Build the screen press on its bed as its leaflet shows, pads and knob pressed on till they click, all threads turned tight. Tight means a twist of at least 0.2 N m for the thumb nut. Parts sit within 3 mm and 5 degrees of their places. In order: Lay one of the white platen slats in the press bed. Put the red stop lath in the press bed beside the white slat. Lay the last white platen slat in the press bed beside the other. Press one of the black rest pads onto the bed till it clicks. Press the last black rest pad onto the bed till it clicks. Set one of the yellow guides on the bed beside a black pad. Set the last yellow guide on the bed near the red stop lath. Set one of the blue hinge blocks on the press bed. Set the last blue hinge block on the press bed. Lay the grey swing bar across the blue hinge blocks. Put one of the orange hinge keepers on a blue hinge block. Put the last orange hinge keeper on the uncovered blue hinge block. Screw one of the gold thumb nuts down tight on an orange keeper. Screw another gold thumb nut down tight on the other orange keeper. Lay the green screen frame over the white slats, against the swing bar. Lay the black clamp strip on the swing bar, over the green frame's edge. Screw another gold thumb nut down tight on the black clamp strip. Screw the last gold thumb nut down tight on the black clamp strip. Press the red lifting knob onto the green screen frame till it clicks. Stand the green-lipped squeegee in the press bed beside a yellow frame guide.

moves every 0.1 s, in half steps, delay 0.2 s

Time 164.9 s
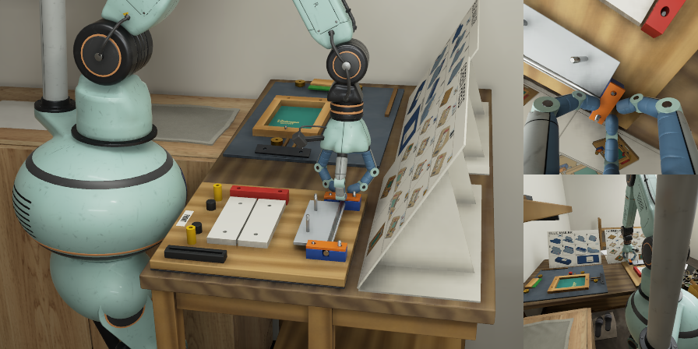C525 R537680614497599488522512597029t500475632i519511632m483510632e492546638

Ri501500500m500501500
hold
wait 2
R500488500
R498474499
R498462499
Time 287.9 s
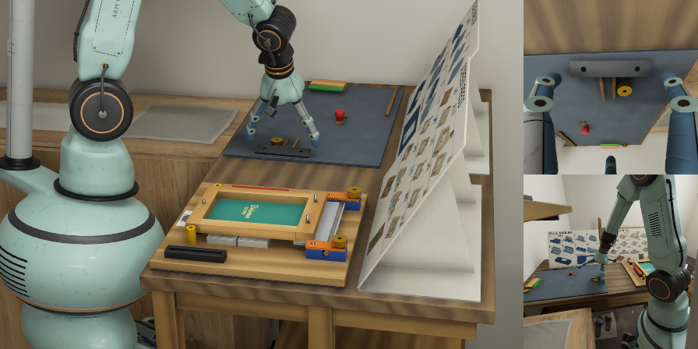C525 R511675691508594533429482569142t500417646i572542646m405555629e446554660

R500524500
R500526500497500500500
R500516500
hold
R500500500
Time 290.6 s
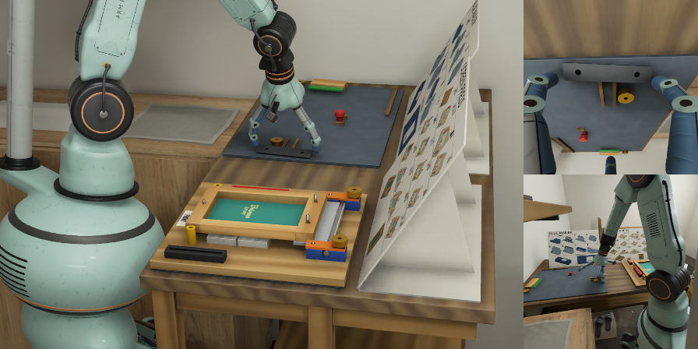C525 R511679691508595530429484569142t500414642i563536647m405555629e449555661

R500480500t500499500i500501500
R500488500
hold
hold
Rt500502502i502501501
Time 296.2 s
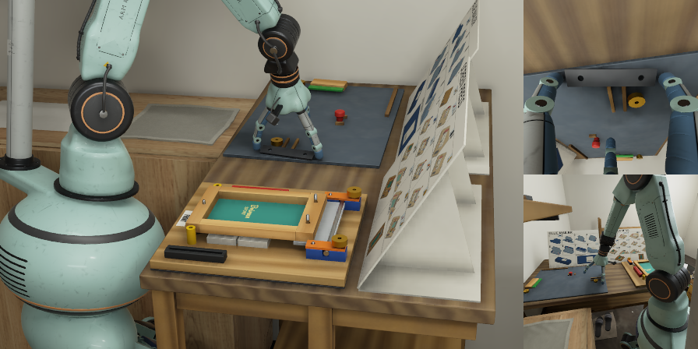C525 R515681688510596526437485577142t500418647i571541646m429541646e451556661

Rt500496497m509495503
Rt500496498i498499500m514492505
Rt500499499i497499500m514492504
Rt500502500i497498500m514492503
Ri497498500m514492502
Rt500503500i496498500m514492501
Rt500504501i496498500m514492501
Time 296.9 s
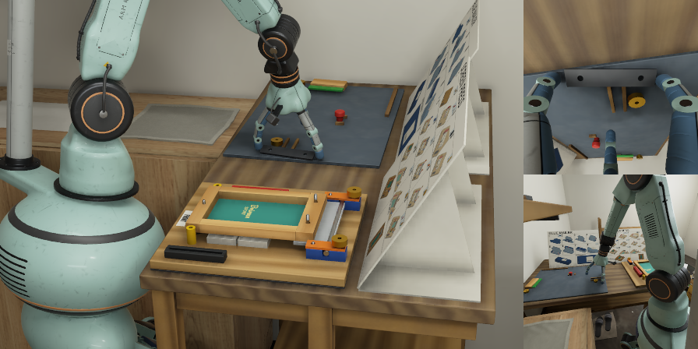C525 R515681688510596526437485577132t500417645i566538647m446531651e451556661

Rt500505501i496497500m512493500
Rt500506501i495497500m509495499
Rt500506501i494496500m506497498
Rt500508501i493494501m505497498
R500502500t500508501i493494501
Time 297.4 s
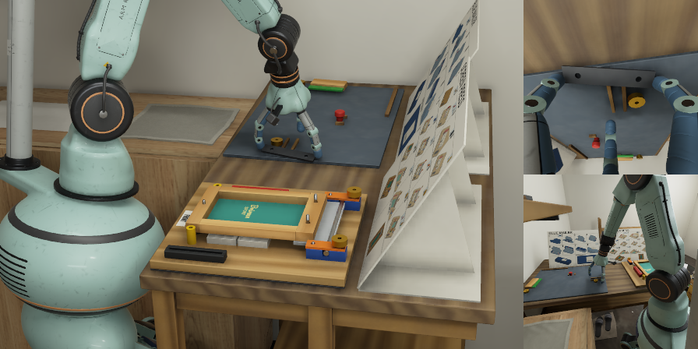C525 R515681688510596526438485577111t500423646i562537646m464520652e451556661

Rt500504501i498497501m496502500
Rt500499502i504501502m482510502
Rt500495501i510504501m469518499
Rt500493501i511506500m468519496
R500502500500498500500t500491499i508505499m477513495
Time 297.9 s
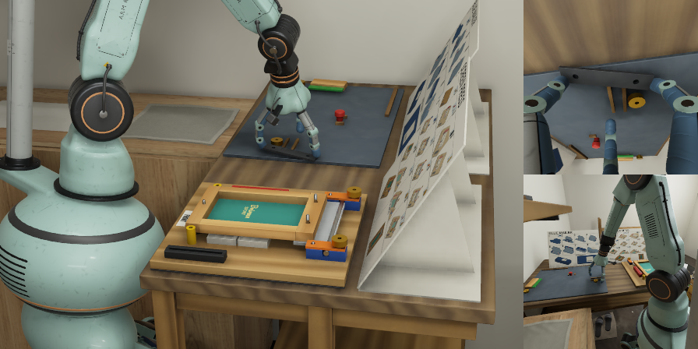C525 R515681688510596526437486577113t500426647i561535647m457525652e451556661

hold
Rt500496498
Rt500500499m499501499
hold
hold
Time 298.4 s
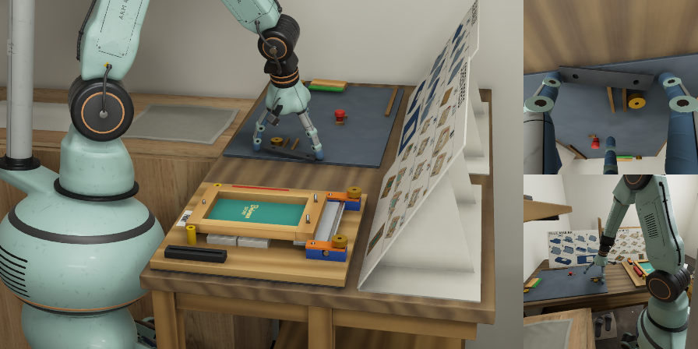C525 R515682688510596526437486576142t500416646i571541646m429541647e451556661

Rt500501501
R500498500t500507501i495497500m505497500
R503488500t500514501i489494500m510494500
R503478500499502502500t500503501i490494500m510494500
R501472498499504502500t500494499i491495499m509495499
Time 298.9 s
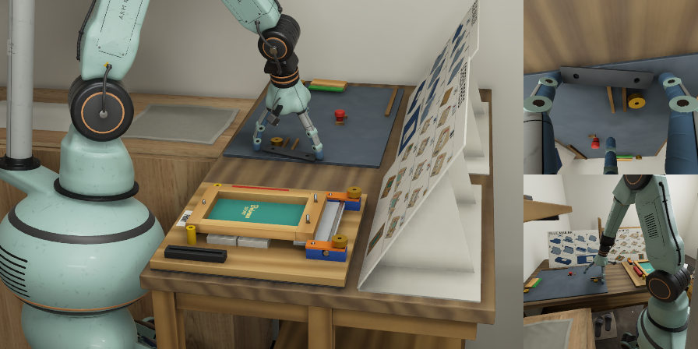C525 R515681688510596526437486576141t500421647i568539647m432539647e451556661

R501474498500508503500t500492499i490494499m509495499
R501486496501516506500i490494500m509495500
R502496494501522508500i489494500m510494500
R502500494501526508500i489494500m511494500
R500502493501528508500i489494500m510494500
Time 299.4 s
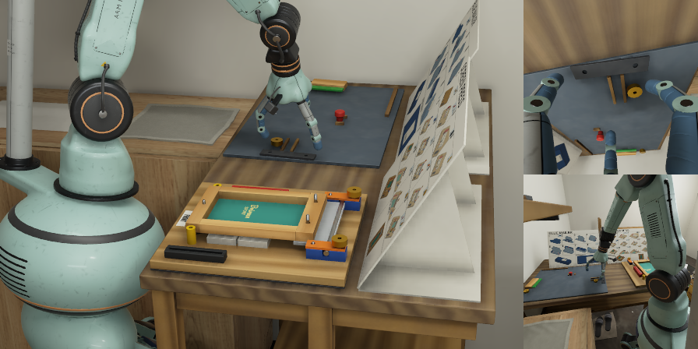C525 R515676687509596525445484582118t500419646i552530646m448530647e448555660

R500502493501530508500i489494497m510494498
R500502493501530508500i490494493m510494494
R500500493501528508500i488493488m510494491
R500500493500528510500i489494489m512493488
R500502493500530510500t500505501i499499500m504498498
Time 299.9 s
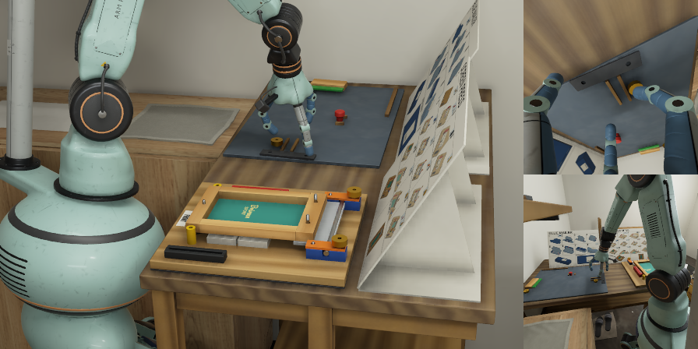C525 R515676685508597525470479593092t500419646i534520642m464521643e448555660

R500502493501530508500t500517501i498499501m503498500
R500500493500528507500t500514500i498498498m503499497
R500500493500528507500t500521499i498499495m502499495
R502502494501528508500t500518499i499499496m501499496
R501502491501530508500t500517500i498499499m502499499
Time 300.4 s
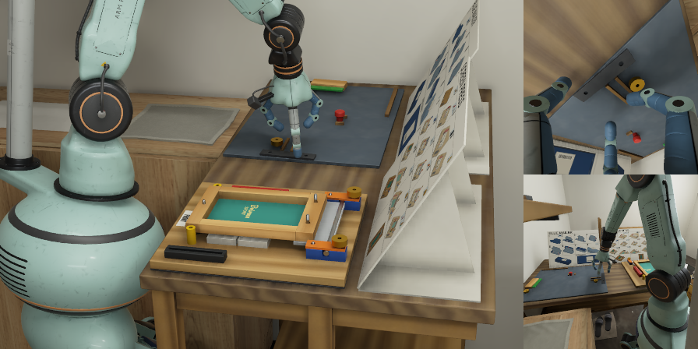C525 R515676683507597523499477597069t500434647i527515635m473516635e449555660

R501502491500530507500t500512499i498499500m502499500
R500500493499528509500t500511495
R500500493500528510500t500510492
R500502493501528508500t500500499
R499510494499522504500t500501499
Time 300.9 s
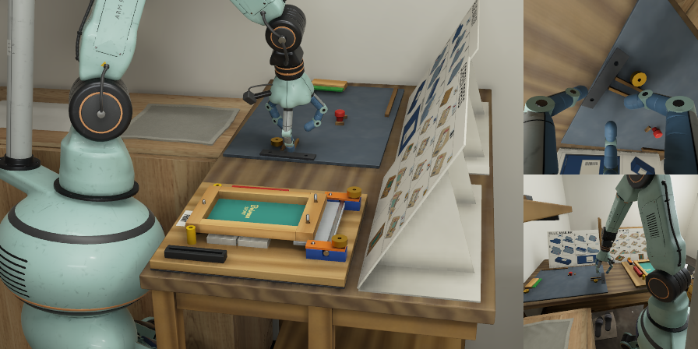C525 R516676681505598522528478594050t500458644i525514633m475514633e450555660

R500514497499512502500t500506496
R500510500t500511490
hold
R500500500500500500500t500505495
hold
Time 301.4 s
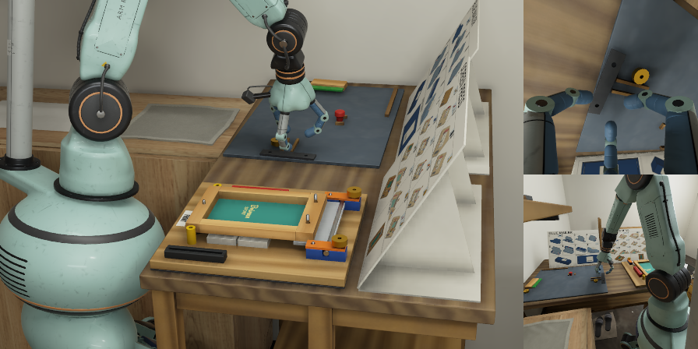C525 R516679680505598521541479589045t500466637i525514633m475514633e451556660

Rt500500501
Rt500499501i497498499m503498499
Rt500501500i500501500m500500499
Ri501500500m499500500
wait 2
R500488500500506503500
R501480498499514504500
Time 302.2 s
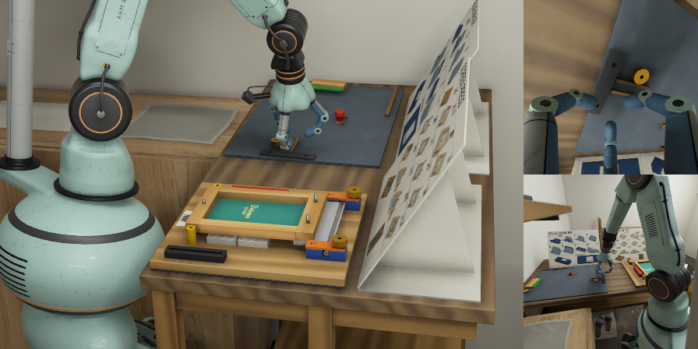C525 R516679680505598521541479589041t500471633i525514632m475514632e451556660

R500484497499526504500
R498496499500538507500
R500500497499554512500
R501500496498568516500
R500500497498578516500
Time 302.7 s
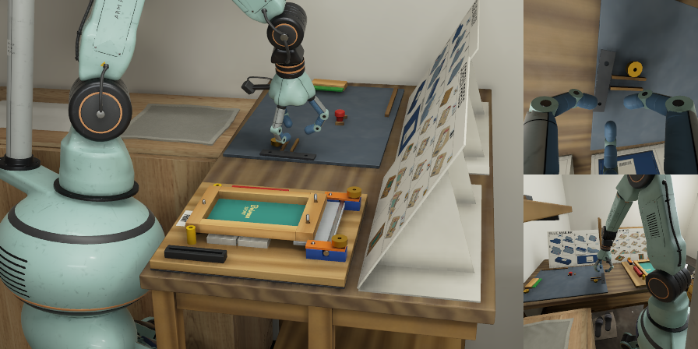C525 R516676680504598519567483572041t500471633i525514632m475514633e449555660

R500500497497582515500
R501500496497586515500
R501500496496584512500
R501500496496584512500
R500500497496584512500
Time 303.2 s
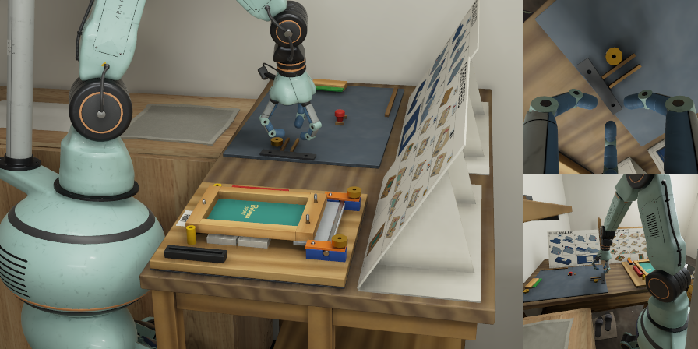C525 R516676678503599514600496504041t500471633i525514632m475514633e449555660

R501500496497586510500
R501500496496586509500
R501500496496586509500
R500500497495586507500
R500500497495584507500
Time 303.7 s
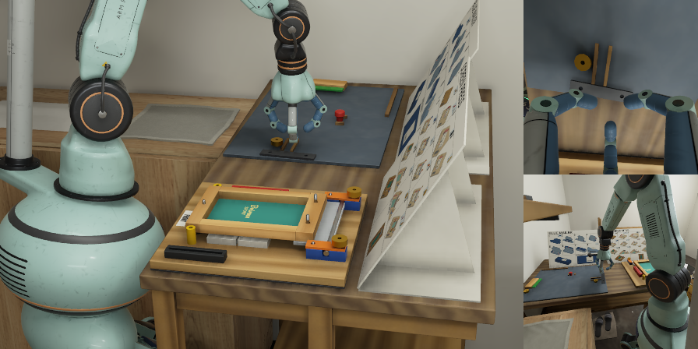C525 R516676677502600508577504437041t500471633i525514632m475514633e450556661

R498500496495584507500
R501500496495584504500
R501500496495580504500
R500502497496570502500
R500508497496556502500
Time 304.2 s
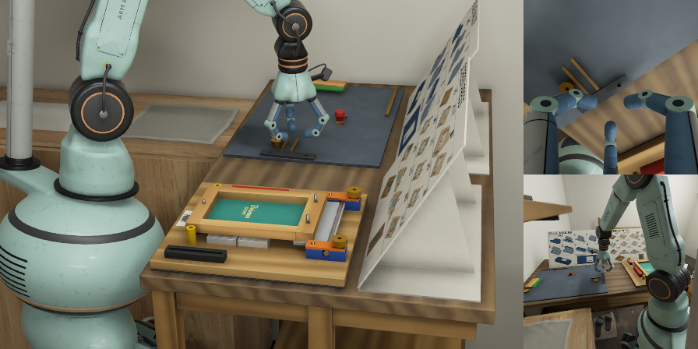C525 R515676676500600502501502400041t500471633i525514632m475514633e451556661

R500520497497536500500
R501528498498518499500
R500520500
hold
R500500500500500500500
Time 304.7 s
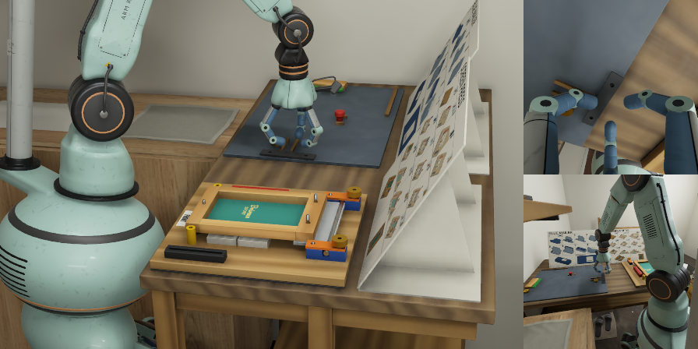C525 R515680675500600500471500404041t500471633i525514632m475514633e453557662

hold
R500502500
R499510502
R498518503502500501500
R499524502
R500526500
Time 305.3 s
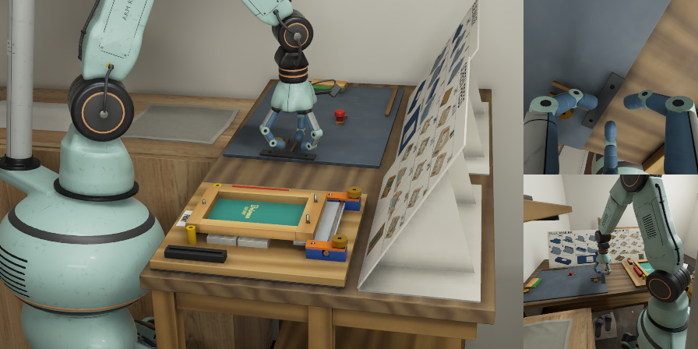C525 R515682676500600500471500404041t500471633i525514632m475514633e454557662

R500526500
R500522500
R500514500
hold
hold
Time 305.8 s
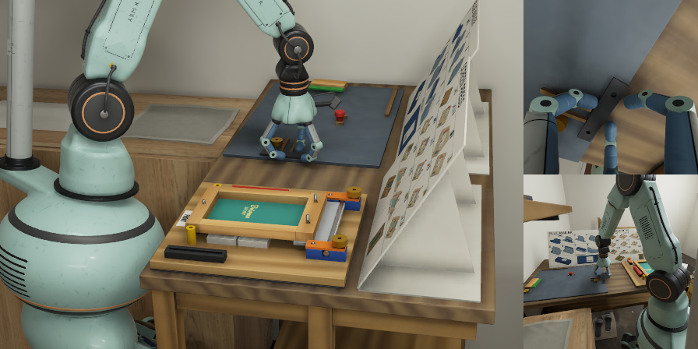C525 R515688676500600500471500404041t500471633i525514632m475514633e459560664

Rt500505500i496498500m504498500
hold
Rt500505500i496498500m504498500
Rt500499500i496498500m504498500
Rt500498500i496498500m504497500
Ri496497500m504497500
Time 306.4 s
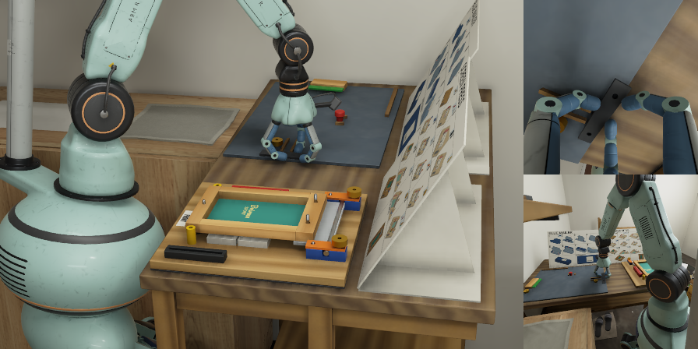C525 R515688676500600501471501404033t500476633i521512633m479512633e459560664

Ri496497500m505497500
Ri496497500
Ri495497500m505496499
Ri499500500m505496499
Rm505496499
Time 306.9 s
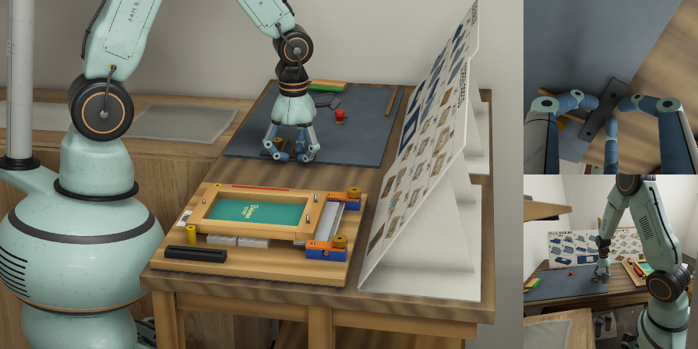C525 R515688676500600501471501404028t500473633i516510633m483511634e459560664

Ri501500499m506495498
Rm506495498
hold
Rm506494498
Rm506494498
hold
Rm506493497
Rm506493497
Rm507493497
Rt500504500m503495497
Rt500506498i497498498m505493494
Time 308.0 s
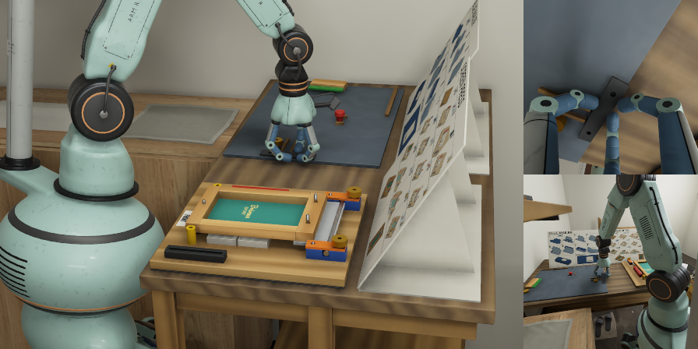C525 R515688675500600501471500404024t500473633i516509633m490509636e459560664

Rt500507498i495497497m506492493
hold
Ri497497498
Rt500506498i498496498m507491493
hold
R502500501t500507497i497495497m508490492
R502494501
R502486501
R502480501
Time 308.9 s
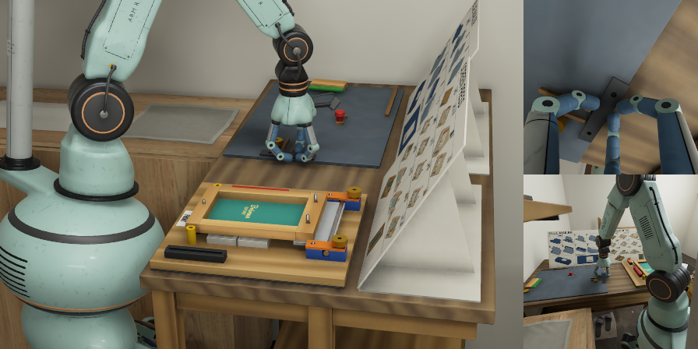C525 R515688676500600501471501404020t500475633i513510631m492510635e459560664

R500478500i497496498
R500478500
R500478500
R500484500
hold
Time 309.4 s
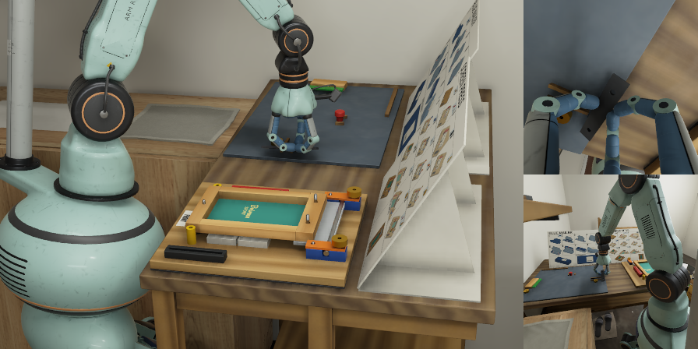C525 R515683676500600501471501404014t500474635i510506629m497505630e455558663

hold
hold
R500482500
R500460500
R500438500
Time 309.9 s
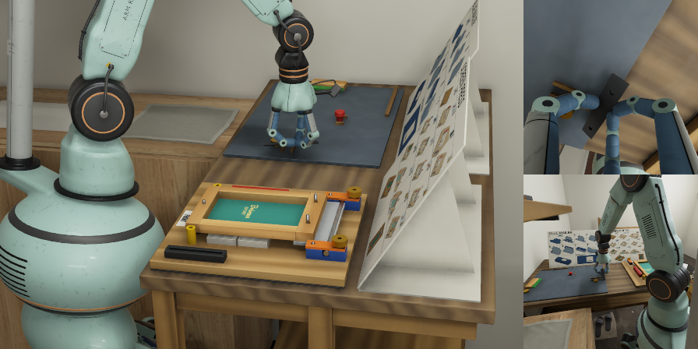C525 R515681676500600501471500404014t500474635i510506629m497505630e454558662

R500424493499496502500
R505432459500478507500
R511450422501458513500
R514474397502442518500
R516492384504434522500
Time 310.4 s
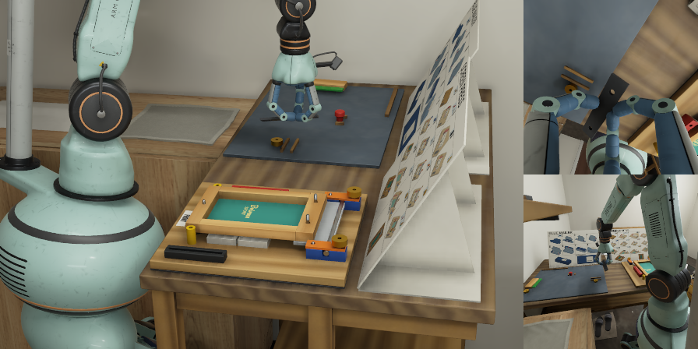C525 R516664670497600501483500402014t500474635i510506629m497505630e446554659

R515500378507432522500
R518502375509430521500
R515502376512430521500
R517504377514432522500
R517504377517432522500
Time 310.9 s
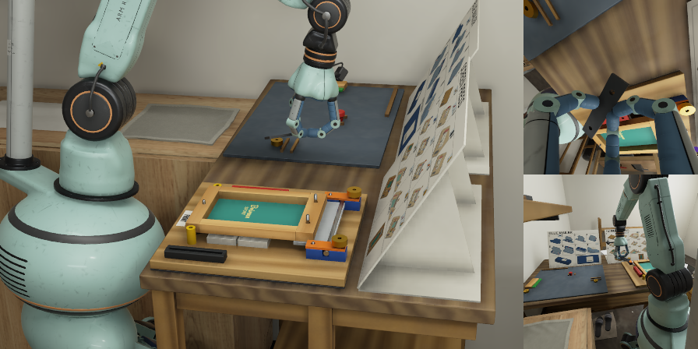C525 R520662634476597500549512414014t500474635i510506629m497505630e460558652

R517504377521432522500
R515504378521436522500
R516510384522440521500
R511530415518454516500
R505548447510472510500
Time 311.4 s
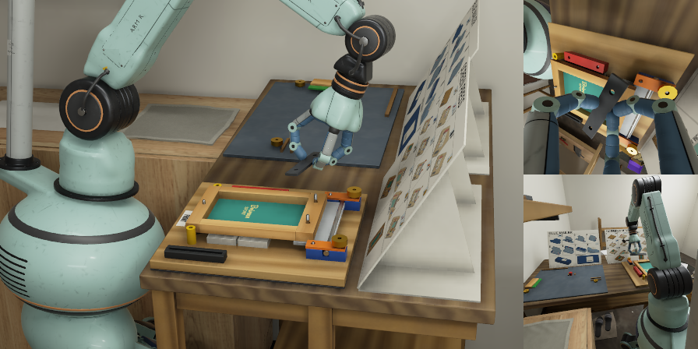C525 R523662601458591500584539461014t500474635i510506629m497505630e478569636

R503550475504486505500
R503540492
R500524500
hold
hold
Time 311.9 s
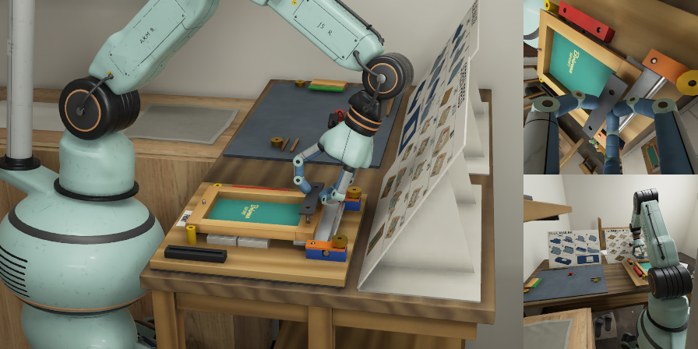C525 R524673594453589499586545475014t500474635i510506629m497505630e485576631

hold
R500502500
R500506500499498502500
R500508500
R500508500499500502500
R500508500
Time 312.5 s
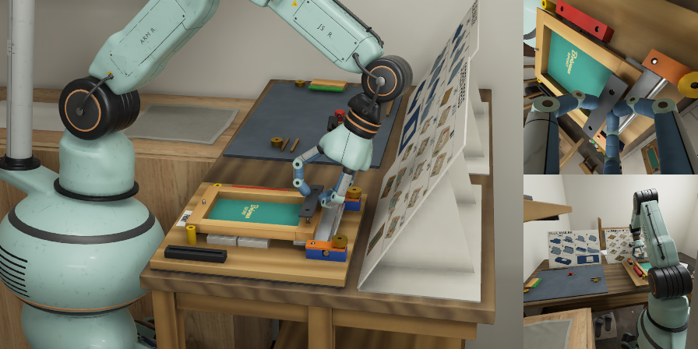C525 R524674594453588497586545475014t500474635i510506629m497505630e485576631

R500508500
R500510500
R500510500
R500506500
hold
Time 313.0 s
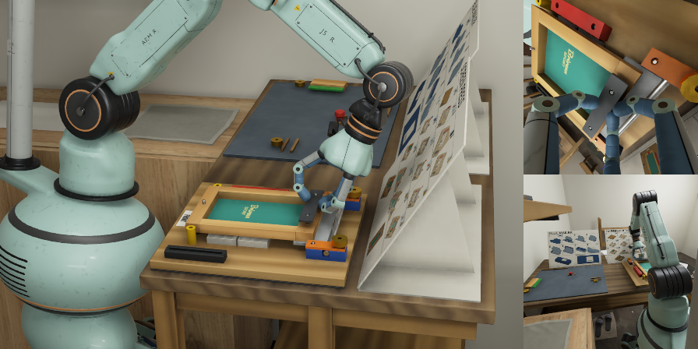C525 R524676594453588497586545475014t500474635i510506629m497505630e486577630

hold
Ri500500501m500497499
Rt500503497i506503502m491502501
Rt500498498i513507504m481508503
Rt500496499i515508504m479509503
